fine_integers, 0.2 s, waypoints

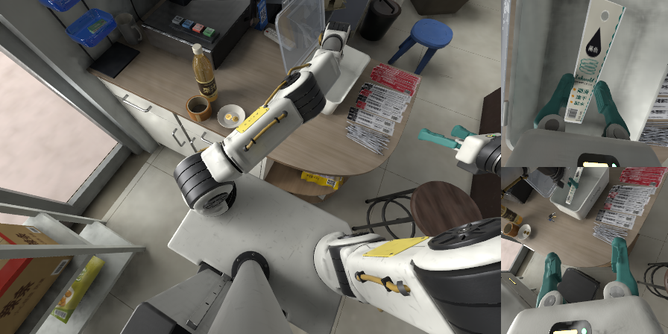R 388 -236 299, 59 52 -61, 60 -80 -10, 72. L 688 62 96, 40 -6 -91, -14 -99 0, 28. Camera -7 25 684, 32 17 -93, 47 -88 0
38757,-23567,29916,-24204,-7419,-11355,7200,68840,6181,9551,30392,-2165,6452,2847

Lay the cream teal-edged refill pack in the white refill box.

38709,-23634,29934,-24198,-7430,-11365,7200,68076,6181,5478,30438,-2186,6182,2787
